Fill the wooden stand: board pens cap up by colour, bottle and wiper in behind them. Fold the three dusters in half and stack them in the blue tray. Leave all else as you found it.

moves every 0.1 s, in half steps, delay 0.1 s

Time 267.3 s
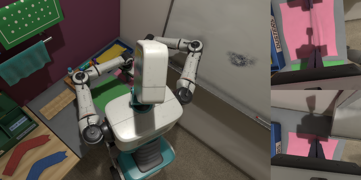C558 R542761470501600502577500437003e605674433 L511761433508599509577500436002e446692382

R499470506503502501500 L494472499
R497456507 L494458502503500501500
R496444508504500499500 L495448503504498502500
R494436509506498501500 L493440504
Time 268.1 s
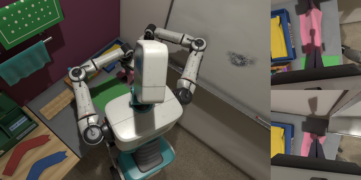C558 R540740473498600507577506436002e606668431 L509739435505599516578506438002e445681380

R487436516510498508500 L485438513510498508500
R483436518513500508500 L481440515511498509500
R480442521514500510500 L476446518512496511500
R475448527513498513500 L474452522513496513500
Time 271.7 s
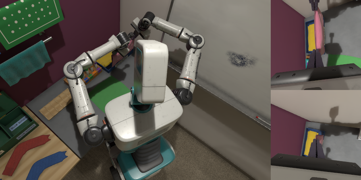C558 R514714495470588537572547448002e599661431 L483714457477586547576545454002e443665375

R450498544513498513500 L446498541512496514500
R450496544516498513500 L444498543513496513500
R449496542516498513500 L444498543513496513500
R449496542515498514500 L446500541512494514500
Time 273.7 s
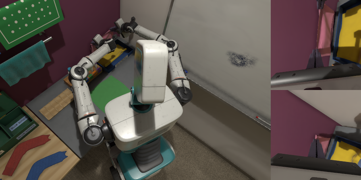C558 R474725527442558557554580475002e570681439 L444725488447556563561578483002e445678380

hold
hold
hold
hold
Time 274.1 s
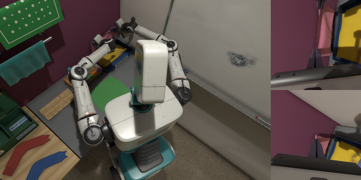C558 R474725527442558557554580475002e570681439 L445725488447556563561577483002e445678380

hold
hold
hold
hold
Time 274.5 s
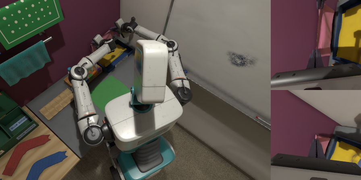C558 R474725527442558557554580475002e570681439 L445725488447556563561577483002e445678380

hold
hold
hold
R503506501 L499508498500498500500
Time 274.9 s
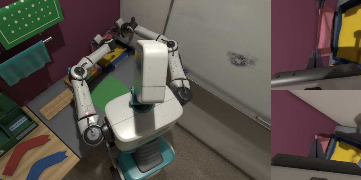C558 R474725527442558557554580475002e570681439 L445725488447556563561577483002e445678380

R503514501 L500514500
R503522501 L500522500500498500500
R503526501 L500526500
R506530498497502499500 L502530496499500498500
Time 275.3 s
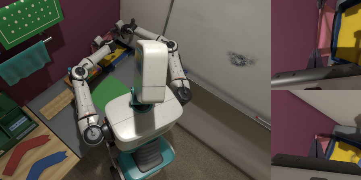C558 R474728527442558557554580475002e570682439 L445728488446556563561577483002e445679380

R509532496496502498500 L507534493496500498500
R515530490495502496500 L513532487495502496500
R522526485494502494500 L518526483494504494500
R525520480493502493500 L523520480493504493500
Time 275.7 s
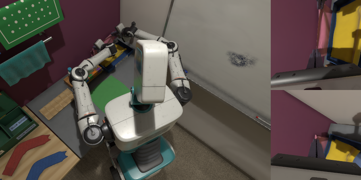C558 R477735525444561556555578471002e572684439 L447735486448559562563575481002e445682380

R529520478492502491500 L526520478491502494500
R530518477490502490500 L526520478490502492500
R530518477490504490500 L526520478492504491500
R529518478490504490500 L526518478490504490500
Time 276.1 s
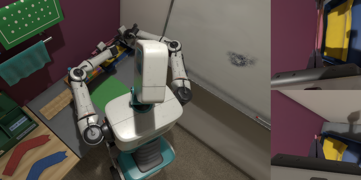C558 R483739520448568553560572466002e576682439 L453739482454566560566570474002e443682380

R529520478489502488500 L526520478488504489500
R530520477488504489500e508484497 L526520478488506489500
R529518475488504489500 L526520478489506488500
R529518475487504487500 L526518478489506488500
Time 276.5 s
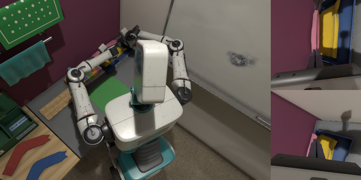C558 R488743515454574549564566459002e579680439 L458743477461573556570563467002e441683379

R530518477485504486500 L527520479488506489500
R529518478485504488500 L525520480486506490500
R527518479485502488500 L523516480485504488500
R524516479487502487500 L524516479485504488500
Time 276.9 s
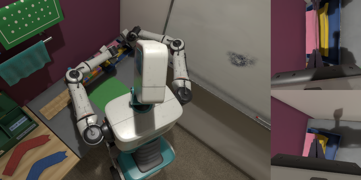C558 R495748510463584541568554450002e580679439 L464748472471582550574552457002e439684378

R524516479487502487500 L524516479487504487500
R524516482484502487500 L524516482487504487500
R522514483485502488500 L522514483485504488500
R519512485488500489500 L520510484486504490500
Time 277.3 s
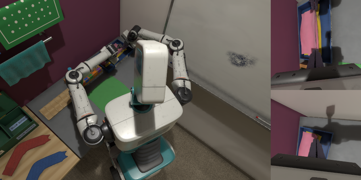C558 R500751506471590532571543445002e579679439 L469751468480588543577542451002e439686378

R518508488490500490500 L517508486490504492500
R512506489492502491500 L512508489493502493500
R509506492493502493500 L509506492493500493500
R508504494496500493500 L507504493494502494500
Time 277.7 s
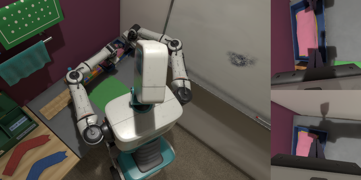C558 R504753502478595524574532441002e576679439 L473753465487593536578531446002e439687379

R507502496497500495500 L507504496
L502502496499500498500
hold
hold
